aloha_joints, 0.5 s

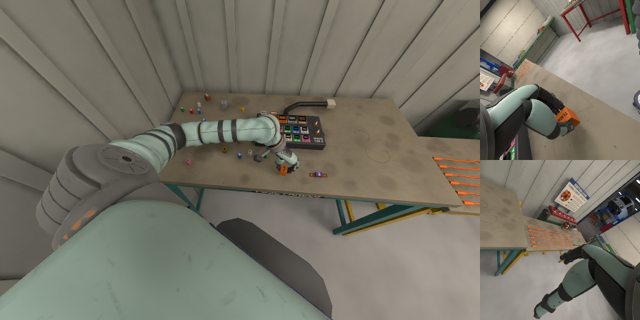R joints 110 122 -88 121 -121 93 -161, 357 -473 377, 0 0 -100, 91 -42 0, 81, tips 13 -10 103, 18 89 104, 3 90 105. L joints 38 44 -47 108 86 -71 3, 409 88 50, 0 0 -100, -31 95 0, 19, tips 13 -22 104, 17 -53 106, 3 -54 105. Torso joints 338. Base. Camera 72 41 576, 44 33 -83, 57 -82 -2
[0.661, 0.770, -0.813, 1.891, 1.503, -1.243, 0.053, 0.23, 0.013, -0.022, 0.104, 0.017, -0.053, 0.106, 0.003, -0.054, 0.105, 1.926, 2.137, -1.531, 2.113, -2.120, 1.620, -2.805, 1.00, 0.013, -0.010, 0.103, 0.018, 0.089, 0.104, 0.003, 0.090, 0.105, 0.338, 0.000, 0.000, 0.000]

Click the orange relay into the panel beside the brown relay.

[0.728, 0.819, -0.748, 1.955, 1.408, -1.336, 0.475, 0.05, 0.015, -0.043, 0.097, 0.017, -0.038, 0.100, 0.003, -0.046, 0.102, 1.927, 2.137, -1.528, 2.112, -2.120, 1.624, -2.808, 1.00, 0.013, -0.010, 0.103, 0.018, 0.089, 0.104, 0.003, 0.090, 0.105, 0.337, 0.000, 0.000, 0.000]
